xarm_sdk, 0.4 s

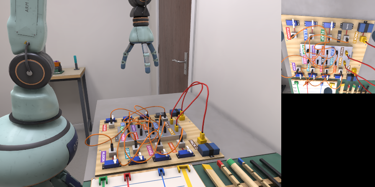R 352 52 240, 0 0 -100, 89 -45 0, 142, tips 0 -82 146, 71 41 147, -71 41 147. Base. Camera 227 -670 367, 15 94 -31, 99 -17 -4
arm.set_servo_cartesian([351.6, 51.7, 240.1, 179.8, 0.2, 63.4])
arm.set_gripper_position(850)
arm.move_thumb(0.0, -82.1, 146.3)
arm.move_index(71.2, 40.7, 146.8)
arm.move_middle(-70.7, 40.6, 146.8)
base.move(0.0, 0.0, 0.0)

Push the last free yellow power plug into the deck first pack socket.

finish()
